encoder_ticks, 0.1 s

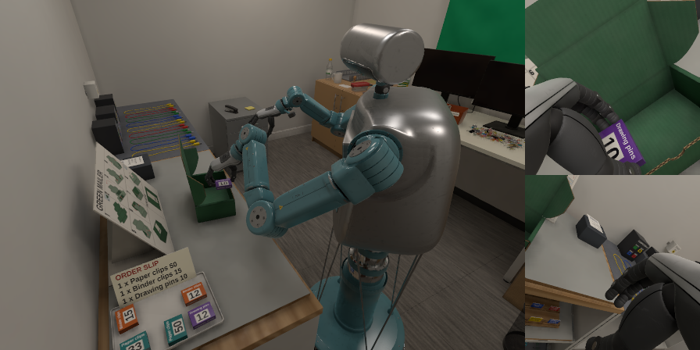R joints 35 44 -14 122 41 -78 21, 535 -260 985, 25 7 -97, 94 24 26, 50, tips 14 14 124, 21 79 126, 4 79 125. L joints 55 12 -48 105 7 -110 84, 550 82 938, 14 -19 -97, -82 -57 0, 53, tips 15 -12 124, 21 -80 125, 4 -81 125. Torso joints 283. Base. Camera 111 817 1493, 30 -79 -54, -94 -35 -1
2448,2545,1887,3440,2516,1165,2286,50,14,14,124,21,79,126,4,79,125,2675,2185,1500,3242,2132,795,3007,53,15,-12,124,21,-80,125,4,-81,125,283,0,0,2048

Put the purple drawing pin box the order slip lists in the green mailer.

2447,2546,1888,3441,2518,1166,2286,50,15,14,124,22,80,125,4,79,125,2742,2136,1441,3071,2153,893,3057,39,15,-23,123,21,-74,124,4,-75,124,282,0,0,2048
